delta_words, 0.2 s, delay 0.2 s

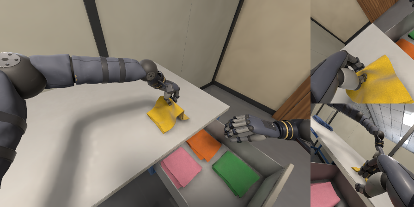R 283 408 263, -63 77 13, -75 -64 16, 20, tips 15 29 125, 21 64 126, 4 64 125, -12 65 122, -28 67 109. L 71 392 438, 3 100 1, -82 3 -57, 1, tips 17 -45 122, 20 -62 125, 4 -61 125, -13 -56 122, -28 -57 109. Base. Head -5 42. Camera 1290, 0 67 74, 100 0 0

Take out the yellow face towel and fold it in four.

R right 0 close 1t500500500i500500500m500500500r500501500l501500500 L up 48 near 2 tipnear 1 tipleft 2 close 1t503478488i499518493m500508497r500501500l500499500 B500500500 E500500
